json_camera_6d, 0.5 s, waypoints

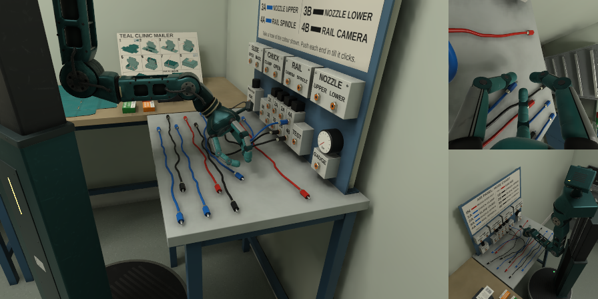R 51 22 802, 49 83 -25, -48 2 -88, 27, tips 0 -22 153, 19 11 153, -19 11 153. Base. Camera 444, 2 -89 -46
{"arm": {"position": [0.051, 0.022, 0.802], "rotation": [0.728, -0.551, -0.407, -0.477, 0.019, -0.879], "gripper": 0.027, "thumb": [0.000, -0.022, 0.153], "index": [0.019, 0.011, 0.153], "middle": [-0.019, 0.011, 0.153]}, "base": [0.000, 0.000, 0.000]}

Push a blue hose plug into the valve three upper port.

{"arm": {"position": [0.039, 0.051, 0.809], "rotation": [0.741, -0.500, -0.449, -0.518, 0.000, -0.855], "gripper": 0.028, "thumb": [0.000, -0.022, 0.153], "index": [0.020, 0.011, 0.153], "middle": [-0.019, 0.011, 0.153]}, "base": [0.000, 0.000, 0.000]}
